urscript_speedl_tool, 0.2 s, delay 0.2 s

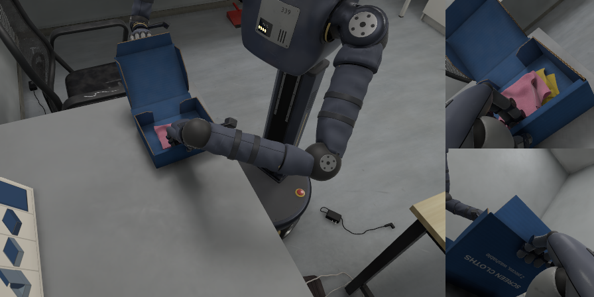R -217 721 991, 20 52 -83, 13 -85 -51, 74, tips 15 2 125, 21 91 125, 4 91 125, -13 92 121, -28 93 108. L -63 780 650, -3 100 8, 42 8 -90, 5, tips 15 -36 124, 22 -56 125, 5 -56 125, -13 -56 121, -27 -55 110. Base. Camera 1633, 4 77 64, 100 -6 0

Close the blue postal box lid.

speedl(in_tool([0.011, 0.072, 0.035, -0.08, 0.08, -0.04]), a=5) # right
rq_move(58) # right
set_thumb([0.000, 0.000, 0.000]) # right
set_index([0.000, 0.000, 0.000]) # right
set_middle([0.000, 0.000, 0.000]) # right
set_ring([0.000, 0.000, 0.000]) # right
set_little([0.000, 0.000, 0.000]) # right
speedl(in_tool([0.000, 0.000, 0.000, 0.00, 0.00, 0.00]), a=5) # left
rq_move(255) # left
set_thumb([0.000, 0.000, 0.000]) # left
set_index([0.000, 0.000, 0.000]) # left
set_middle([0.000, 0.000, 0.000]) # left
set_ring([0.000, 0.000, 0.000]) # left
set_little([0.000, 0.000, 0.000]) # left
set_base([0.000, 0.000, 0.00])
